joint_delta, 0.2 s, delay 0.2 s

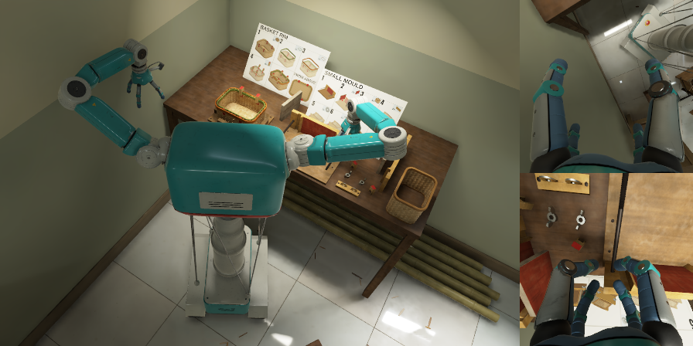R joints 81 119 -91 124 101 -73 1, 286 -514 153, 0 -1 -100, 95 31 -1, 34, tips 0 -23 123, 23 0 123, 0 24 123, -23 0 123. L joints -28 129 48 110 -53 87 -63, 350 362 314, 0 0 -100, -18 -98 0, 126, tips 0 73 123, 73 0 123, 0 -73 123, -73 0 123. Torso joints 417. Base. Camera -894 -59 1461, 60 -4 -80, 1 -100 6

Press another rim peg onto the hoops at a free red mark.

R483566392464478583285499t500501500i500500500m500500499r499500500 L501500500499500501500500i500500500 B500500500
